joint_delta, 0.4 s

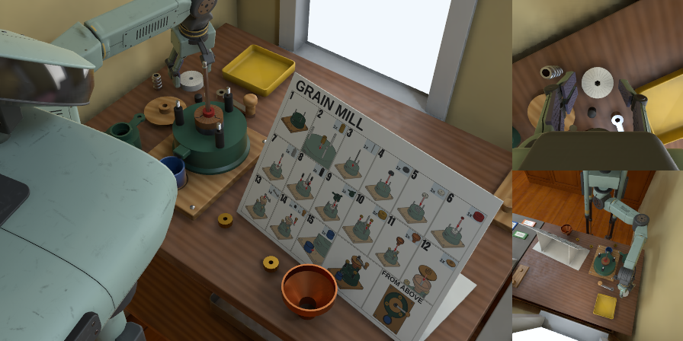R joints -52 98 94 74 96 85 104, 859 215 39, 15 22 -96, 81 -58 0, 71. Torso joints 611. Base. Camera -173 -460 1004, 61 30 -73, 44 -90 -1

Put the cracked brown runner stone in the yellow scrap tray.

R480563441533462558524500 B500500500
